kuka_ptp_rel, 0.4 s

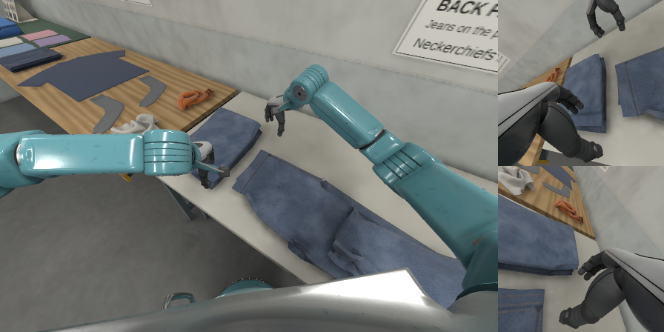R joints 62 28 -47 87 40 -77 27, 612 -169 988, 0 0 -100, 97 23 0, 70, tips 15 5 124, 21 89 125, 4 89 126. L joints 88 31 -93 125 43 -87 90, 436 65 988, 0 0 -100, -99 12 0, 70, tips 15 -5 124, 21 -89 125, 4 -89 125. Torso joints 339. Base. Head -8 52. Camera 132 -10 1388, 61 -9 -79, -14 -99 0

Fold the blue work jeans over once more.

R: PTP_REL {A1 -0.58, A2 -0.48, A3 -0.23, A4 -0.38, A5 -1.15, A6 -0.13, A7 1.60}
R: GRIP(65.8)
R: SET_thumb({thumb_x 0.0, thumb_y 3.2, thumb_z 0.0})
R: SET_index({index_x 0.0, index_y -2.2, index_z 0.0})
R: SET_middle({middle_x 0.0, middle_y -3.2, middle_z 0.0})
L: PTP_REL {A1 -1.13, A2 -5.08, A3 0.21, A4 -4.39, A5 -0.22, A6 -2.74, A7 3.17}
L: GRIP(65.7)
L: SET_thumb({thumb_x 0.0, thumb_y -2.3, thumb_z 0.0})
L: SET_index({index_x 0.0, index_y 3.2, index_z 0.0})
L: SET_middle({middle_x 0.0, middle_y 3.2, middle_z 0.0})
SET_base({forward 0.2, left 0.3, turn_left 0.01})
